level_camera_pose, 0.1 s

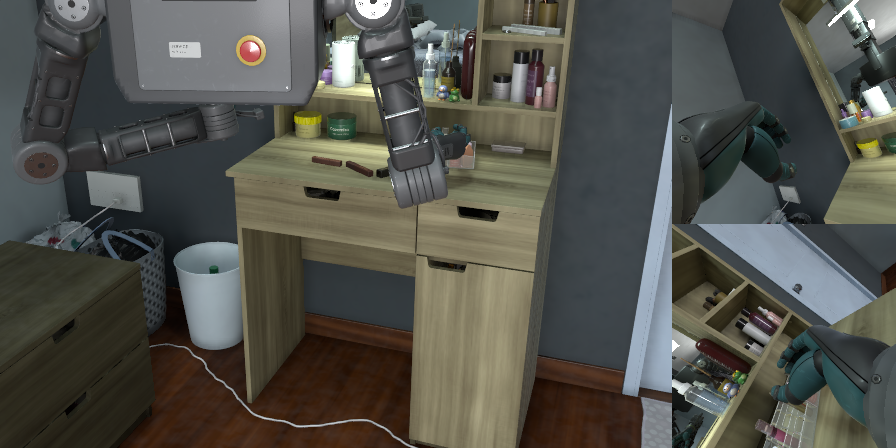R 273 552 1862, 4 -2 100, 100 0 -4, 28, tips 15 25 124, 23 68 125, 7 68 125, -10 40 66. L -255 462 1760, -1 60 80, 26 77 -58, 32, tips 15 -23 124, 24 -70 126, 7 -70 125, -10 -40 66. Base. Camera 1417, 0 40 92, 100 0 0
R568638716504498600600500496028t500500500i500500500m500500500r500500500 L436615690499560580526577442032t500500500i500500500m500500500r500500500 B500500500

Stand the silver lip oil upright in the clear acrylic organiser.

R568633710504498600600500496029m500501500 L436615690499560580526577442033t500501500i499499500m500499501
